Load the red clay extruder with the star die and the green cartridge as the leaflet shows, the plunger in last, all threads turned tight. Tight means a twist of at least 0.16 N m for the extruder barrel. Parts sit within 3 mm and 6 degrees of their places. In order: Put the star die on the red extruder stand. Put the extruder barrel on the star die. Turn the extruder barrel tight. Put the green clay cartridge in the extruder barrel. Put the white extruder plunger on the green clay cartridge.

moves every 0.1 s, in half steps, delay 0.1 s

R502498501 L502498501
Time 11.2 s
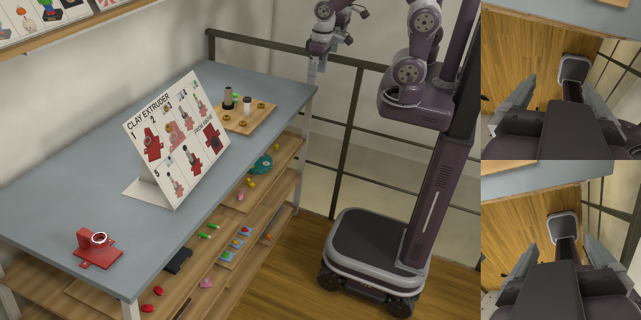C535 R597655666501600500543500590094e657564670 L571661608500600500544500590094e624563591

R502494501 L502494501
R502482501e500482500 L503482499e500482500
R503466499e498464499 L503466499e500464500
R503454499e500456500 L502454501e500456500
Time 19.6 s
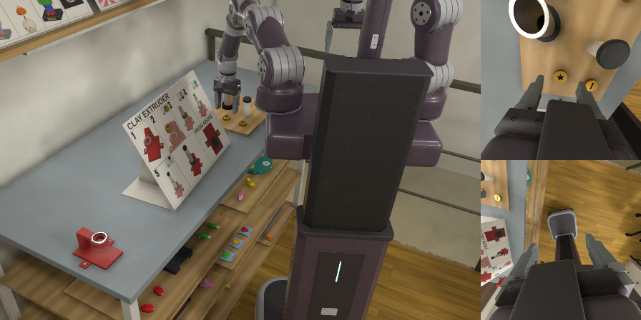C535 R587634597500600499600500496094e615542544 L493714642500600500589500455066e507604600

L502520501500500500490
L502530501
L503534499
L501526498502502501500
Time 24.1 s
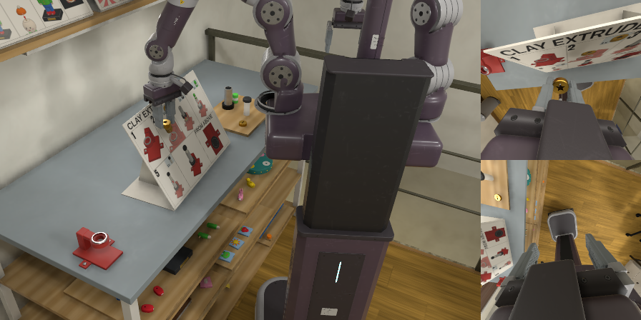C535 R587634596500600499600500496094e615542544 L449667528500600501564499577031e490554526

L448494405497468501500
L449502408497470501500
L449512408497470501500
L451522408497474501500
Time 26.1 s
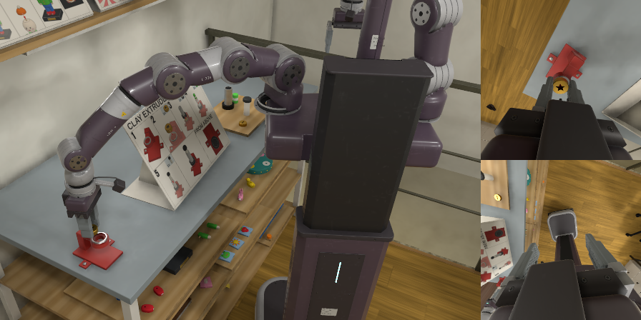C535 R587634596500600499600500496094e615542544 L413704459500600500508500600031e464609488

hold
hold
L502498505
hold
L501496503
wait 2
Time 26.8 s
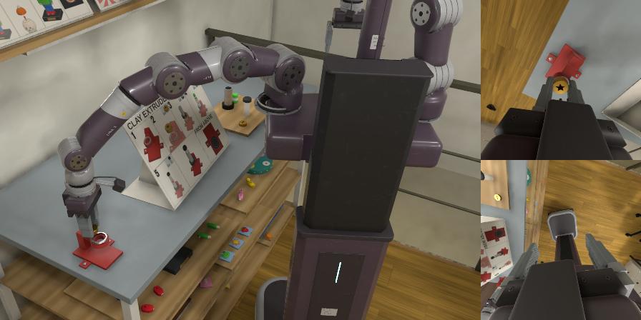C535 R587634596500600499600500496094e615542544 L413704459500600500508500600031e464609488

hold
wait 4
L509502504
L516506504
L518508503
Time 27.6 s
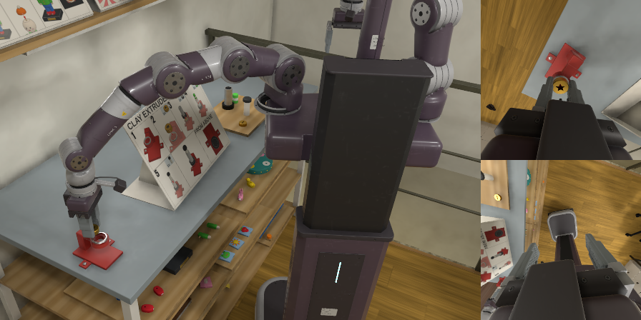C535 R587634596500600499600500496094e615542544 L414705459500600500508500600031e464608488

L520510504
L514512502
L506512500
L502512501
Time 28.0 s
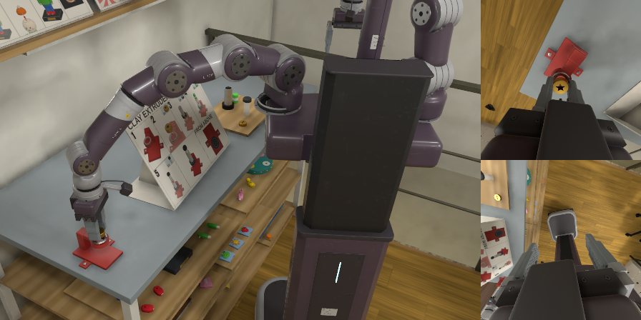C535 R587634596500600499600500496094e615542544 L417708460500600500508500600031e464608487

L501510503
L501508503
L502504501
L502500501
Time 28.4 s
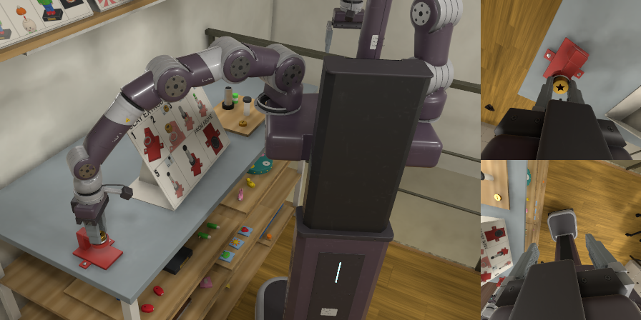C535 R587634596500600499600500496094e615542544 L417710460500600500508500600031e464610487

hold
hold
L504498502500500500517
hold
hold
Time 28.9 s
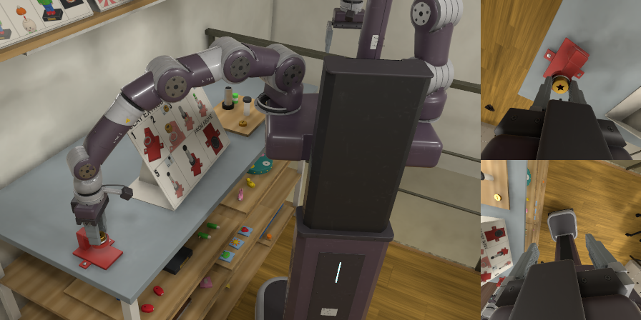C535 R587634596500600499600500496094e615542544 L417710460500600500508500600048e464610487

L501498503
L503488503
L504470506
L513452521500502500500
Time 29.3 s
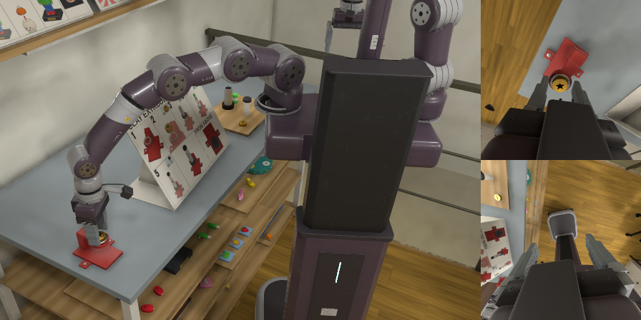C535 R587634596500600499600500496094e615542544 L417707460500600500508500600048e464607488

L528436542500504500500
L537428557500506500503
L542428565500506500500
L543428570501508498500
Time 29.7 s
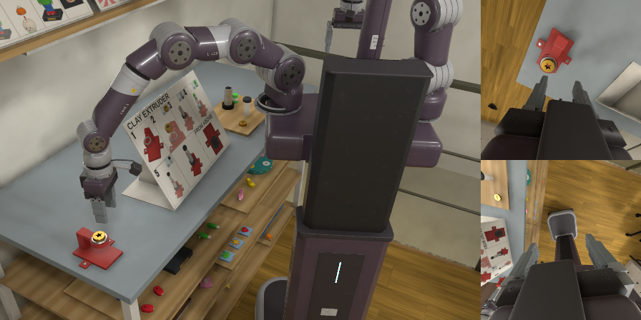C535 R587634596500600499600500496094e615542544 L424693471499600499512501599051e469587495

L544432572501510498500
L545440575503512499500
L547446580503514499500
L547456584501516498500
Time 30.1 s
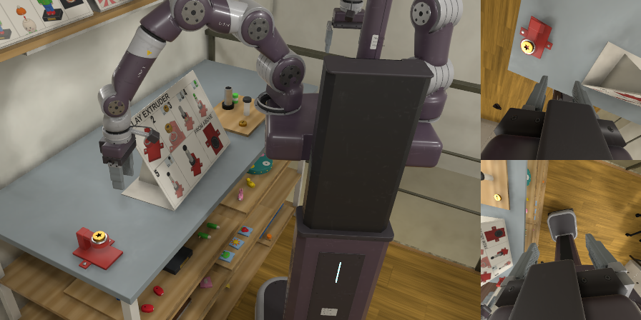C535 R587634596500600499600499496094e615542544 L433680488498600500521501598051e477570505

L548464589501518498500
L549472592502522496503
L548480593502524496500
Re501500498 L546486593503526499500e521468548
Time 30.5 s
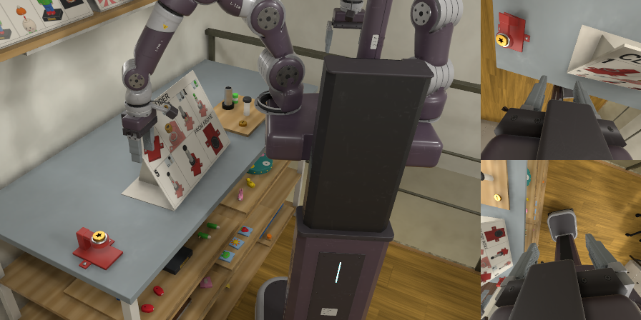C535 R587634596500600499600500496094e615542544 L444674508499600499536501593054e484561517

L547490595503528499500
L548492593501530498500
L548492593501534498500
L546492593503536499500
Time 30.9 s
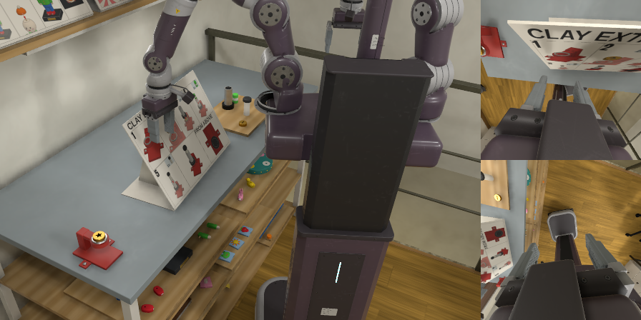C535 R587634596500600499600500496094e615542544 L454672529500600499557501582054e490555528

L544492592503536499500
L544492587503536499503
L543492585503536499500
L541492584503536499500
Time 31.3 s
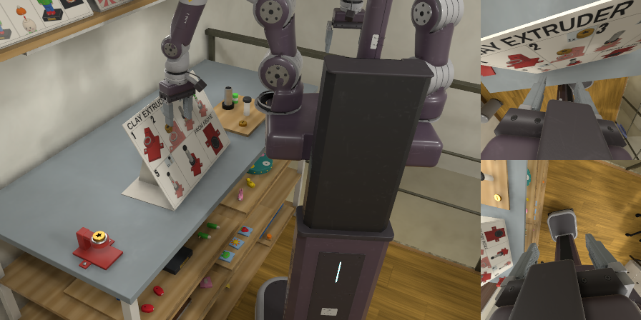C535 R587634596500600499600500496094e615542544 L463670548499600499577501563057e496553538

L542494582503536499500
L542494582503536499500
L544492583503536499500
L542492582503536499500
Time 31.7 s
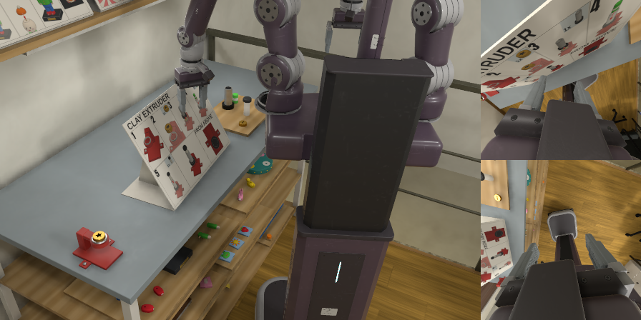C535 R587634597500600499600500496094e615542544 L471669566499600499592501540057e501552547

L542492587503536499500
L545492590503536499503
L546492593503536499500
L545496594501534498500
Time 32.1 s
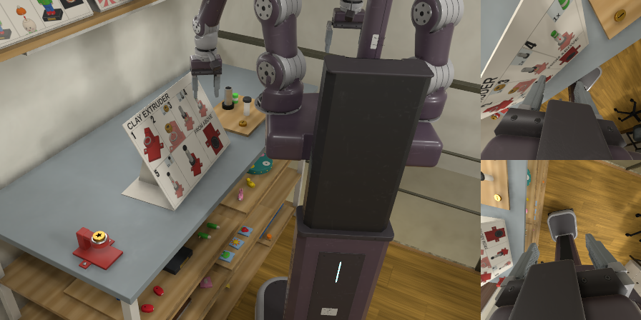C535 R587634597500600499600500496094e615542544 L480668586499600499599501513060e506553557

L543500596501532498500
L539504598503528499500
L536510601503526497500
L532516602505522498500
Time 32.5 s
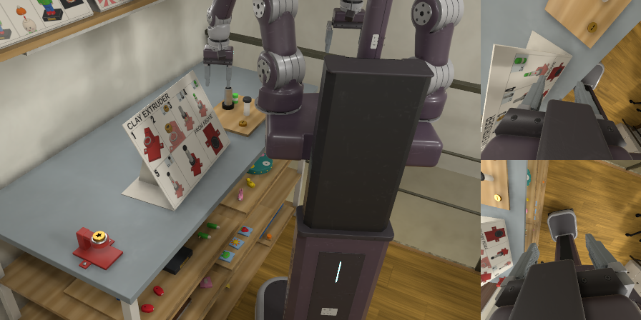C535 R587634597500600499600500496094e615542544 L488669607499600499600500492060e509558569

L526522599507518499500
L522526600510514498503
L518530598512510498500
L512536596512510498500
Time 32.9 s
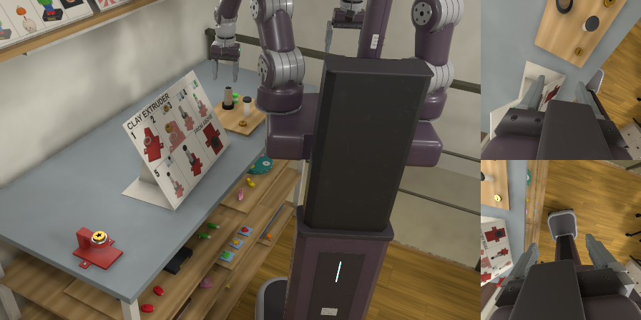C535 R587634597500600499600500496094e615542544 L493675630501600504598500481063e510569582

L510540597512508498500
L506544596510506498500
L506544596510504498500
L504544595511504500503
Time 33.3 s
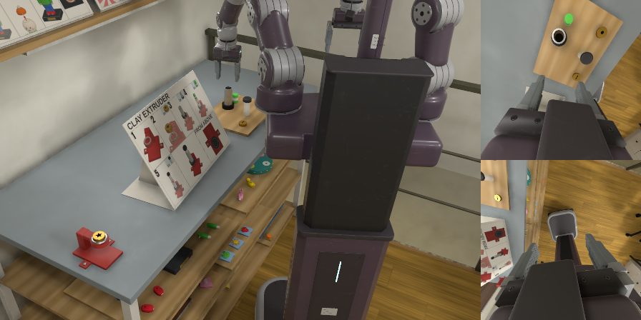C535 R587634597500600499600500496094e615542544 L494685651503600509597499476063e509585594

L505542593511504500500
L505538578510502498500
L503530551509500499500
L502518527506500500500
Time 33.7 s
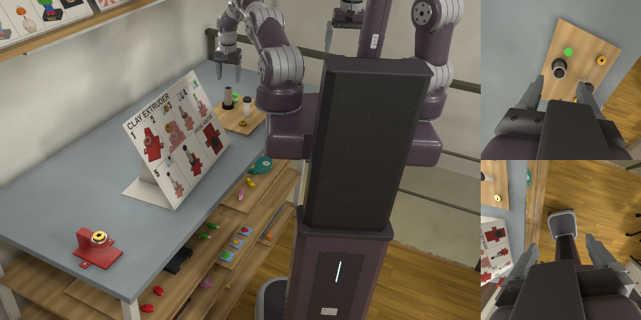C535 R587634597500600499600500496094e615542544 L494694668504599514597500474066e509603601

L502508512
hold
hold
hold
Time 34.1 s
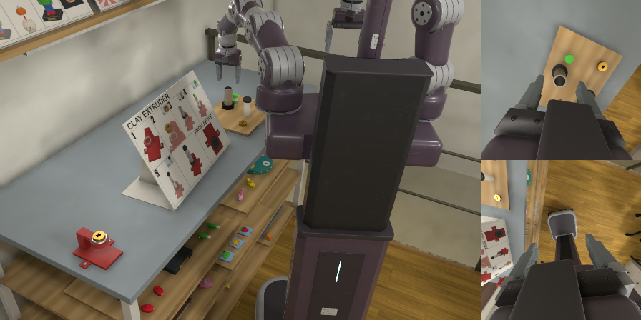C535 R587634597500600499600500496094e615542544 L494695669504599515597500474066e509605602

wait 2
L502498494
hold
L502496496
hold
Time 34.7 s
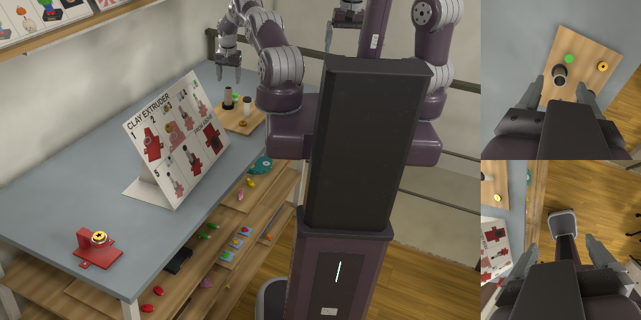C535 R587634597500600499600500496094e615542544 L494695669504599515597500474066e509605602

hold
L501510498500502500497
L501526498500502500494
L501540498
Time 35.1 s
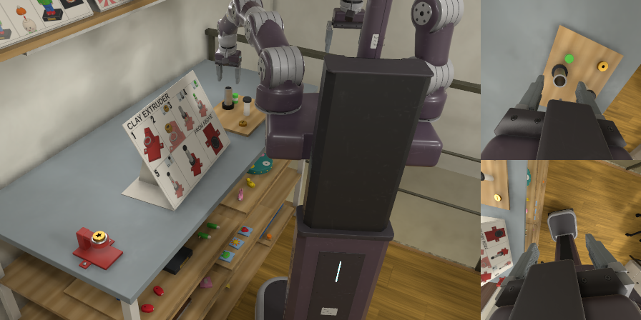C535 R587634597500600499600500496094e615542544 L494697669504599515596500473060e509607602

L501546498503500499497
L501548498
L501546498
L502536496
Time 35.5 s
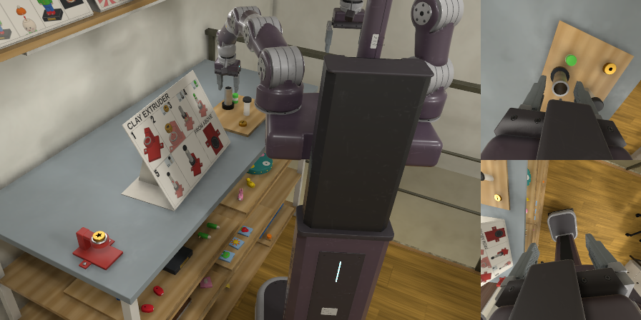C535 R587634597500600499600500496094e615542544 L494708669505599516596500473057e508617603

L502520496
L501508498
hold
hold
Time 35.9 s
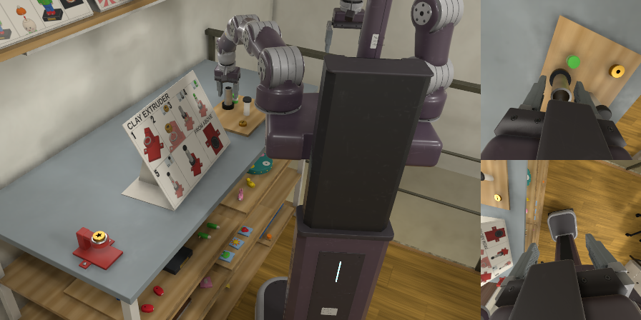C535 R587634597500600499600500496094e615542544 L494712669505599516596500473057e508620603

L503498497500500500466
hold
hold
hold
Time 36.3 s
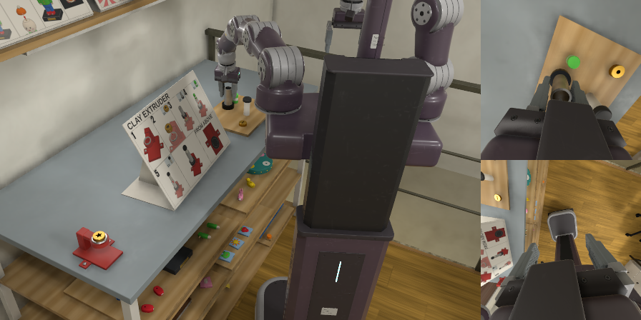C535 R587634597500600499600500496094e615542544 L494712669505599516596500473032e508620603

L501494498
L500478494
L502458486499498502500
L503438462497496503500
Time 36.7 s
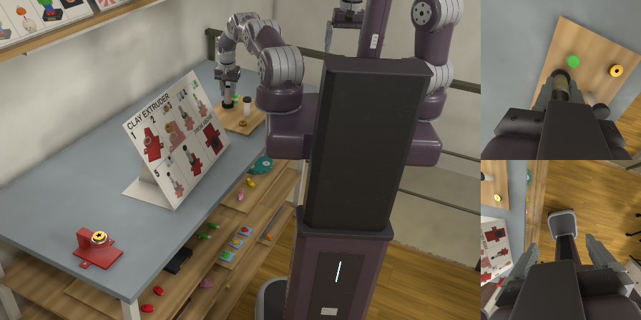C535 R587634597500600499600500496094e615542544 L494708668504599516597500474032e508614603

L506426440493494501500
L505422424491492501500
L503424419489492500500
L503426419488492502500
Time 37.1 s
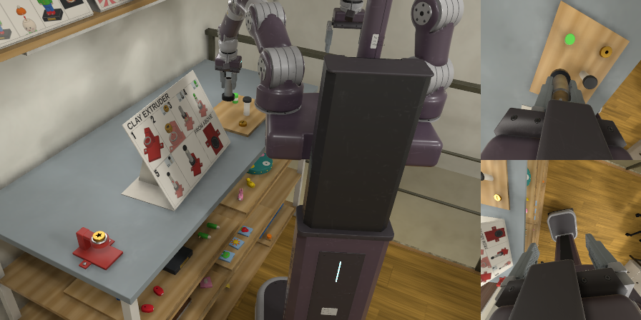C535 R587634597500600499600500496094e615542544 L495692653502599512598500479032e509590596

L503426419488492502500
L501430414489490500500
L498436410489488500500
L491440407488486502500
